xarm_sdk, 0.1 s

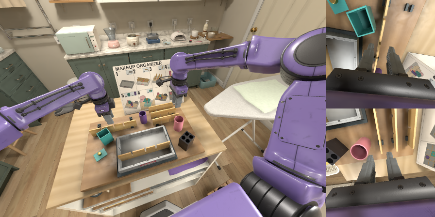R 519 -261 166, 0 1 -100, 100 -6 0, 28. L 571 74 129, 0 0 -100, 100 -8 0, 31. Base. Camera 125 -30 586, 65 -26 -71, -37 -93 0
right.set_servo_cartesian([518.5, -261.4, 166.4, -179.7, -0.5, 86.6])
right.set_gripper_position(255)
left.set_servo_cartesian([571.4, 74.3, 129.0, -179.9, -0.1, 85.3])
left.set_gripper_position(279)
base.move(0.0, 0.0, 0.0)

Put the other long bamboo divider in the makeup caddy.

right.set_servo_cartesian([518.9, -262.7, 166.7, -179.8, -0.4, 85.8])
left.set_servo_cartesian([571.4, 74.5, 128.7, -179.9, -0.1, 85.3])
base.move(0.2, 0.0, 0.0)
